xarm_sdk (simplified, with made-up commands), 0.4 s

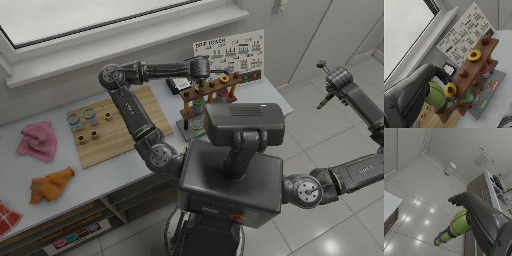R 489 -373 1134, -1 1 -100, 58 -82 -1, 96, tips 15 -12 123, 21 106 124, 4 106 125, -13 107 122, -28 104 102. L 441 177 1134, -3 -1 -100, -97 -25 3, 39, tips 15 -17 124, 24 -70 125, 6 -72 126, -10 -43 56, -22 -41 51. Base. Camera -262 68 1941, 51 10 -85, 23 -97 3
right.set_servo_cartesian([488.9, -372.7, 1134.3, -179.5, 0.1, 35.2])
right.set_gripper_position(850)
right.move_thumb(15.0, -12.0, 123.1)
right.move_index(21.1, 105.6, 124.2)
right.move_middle(4.0, 106.3, 125.3)
right.move_ring(-12.5, 106.7, 121.6)
right.move_little(-28.1, 104.4, 102.2)
left.set_servo_cartesian([441.0, 177.5, 1134.3, 178.5, 0.0, -75.4])
left.set_gripper_position(346)
left.move_thumb(14.6, -17.2, 124.5)
left.move_index(23.8, -70.3, 125.3)
left.move_middle(6.0, -72.2, 125.7)
left.move_ring(-10.0, -43.2, 55.8)
left.move_little(-21.9, -41.4, 50.8)
base.move(0.0, 0.0, 0.0)

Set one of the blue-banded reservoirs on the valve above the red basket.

right.set_servo_cartesian([488.9, -373.5, 1134.1, -179.6, 0.1, 35.2])
left.set_servo_cartesian([432.2, 215.3, 1170.8, 178.7, 0.0, -72.6])
left.set_gripper_position(836)
left.move_thumb(14.7, 7.5, 124.5)
left.move_index(23.9, -101.5, 125.5)
left.move_middle(6.0, -101.3, 125.5)
left.move_ring(-10.0, -40.8, 62.9)
left.move_little(-21.5, -39.7, 56.6)
base.move(0.0, -0.2, 0.0)
